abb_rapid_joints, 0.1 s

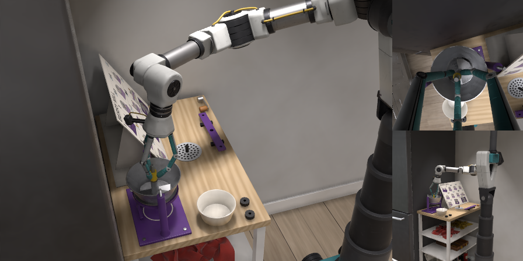R joints 67 32 -64 68 -117 82 -11, 689 -161 161, 20 4 -98, -72 -67 -18, 16, tips 0 -14 199, 12 7 199, -13 8 199. Torso joints 526. Base. Camera 857 849 1109, -23 -75 -62, -95 32 -4
MoveAbsJ [66.6,32.2,-64.4,68.1,-117.1,82.3,-11.4], vmax, fine, tool0;
g_MoveTo 16.4;
Set_thumb [0.0,-14.3,198.8];
Set_index [12.2,7.1,199.1];
Set_middle [-13.2,7.8,198.9];
Set_torso [526.0];
Set_base [0.0,0.0,0.0];

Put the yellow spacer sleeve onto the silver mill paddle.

MoveAbsJ [66.1,32.1,-64.5,67.8,-117.3,81.6,-11.6], vmax, fine, tool0;
g_MoveTo 0.9;
Set_thumb [0.0,-10.0,197.6];
Set_index [2.3,2.9,196.4];
Set_middle [-4.0,4.0,195.8];
Set_base [0.1,-0.1,0.0];
